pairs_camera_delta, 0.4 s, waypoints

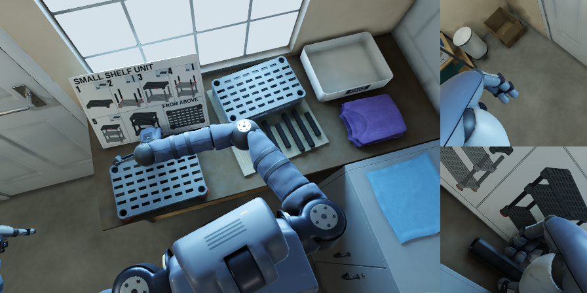R -252 -5 1128, 10 31 95, -28 -90 32, 27, tips 15 25 124, 24 68 125, 6 67 125, -9 40 66, -21 39 59. L -556 237 808, 20 19 96, 97 -14 -18, 73, tips 15 -3 124, 24 -90 126, 6 -91 125, -10 -40 67, -21 -39 59. Base. Camera 1976, 0 -34 -94

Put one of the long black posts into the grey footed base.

R: position x=+1 y=-1 z=+1 rotation rx=+0.0 ry=-0.2 rz=-0.5 grip=-10 thumb thumb_x=+0 thumb_y=+4 thumb_z=+0 index index_x=+0 index_y=-5 index_z=+0 middle middle_x=+1 middle_y=-4 middle_z=+0 ring ring_x=+0 ring_y=+0 ring_z=+0 little little_x=+0 little_y=+0 little_z=+0 | L: position x=+0 y=-1 z=+1 grip=-1 thumb thumb_x=+0 thumb_y=+0 thumb_z=+0 index index_x=+0 index_y=+0 index_z=+0 middle middle_x=+0 middle_y=+0 middle_z=+0 ring ring_x=+0 ring_y=+0 ring_z=+0 little little_x=+0 little_y=+0 little_z=+0 | base forward=+0 left=+0 turn_left=+0.0
